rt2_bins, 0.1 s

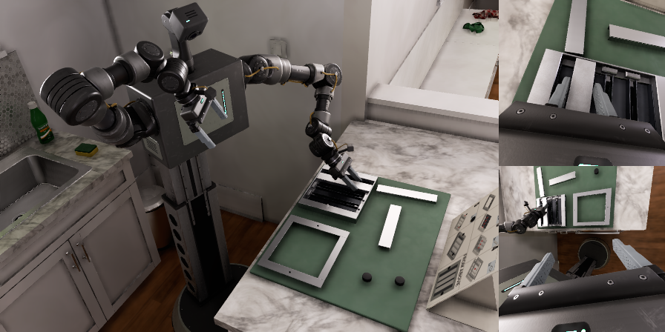R 312 -84 511, 22 38 -90, 53 -82 -22, 110. L 416 455 41, 67 24 -71, 34 -94 0, 44. Base. Camera 1255 -687 1184, -65 48 -59, 65 75 -10

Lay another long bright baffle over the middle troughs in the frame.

0 128 128 128 128 128 128 0 128 128 135 128 128 128 153 128 128 128
